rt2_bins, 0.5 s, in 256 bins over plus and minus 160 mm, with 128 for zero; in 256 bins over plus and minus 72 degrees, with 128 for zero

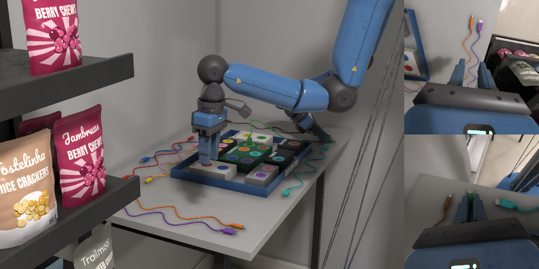R 267 -339 819, -70 -26 -67, -34 94 0, 14. L 428 406 989, 5 2 -100, 9 100 3, 32. Base. Camera -52 1526 1468, 38 -86 -33, -92 -40 -1

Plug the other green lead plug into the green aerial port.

0 142 134 155 139 119 134 255 128 128 128 128 128 128 169 128 128 128
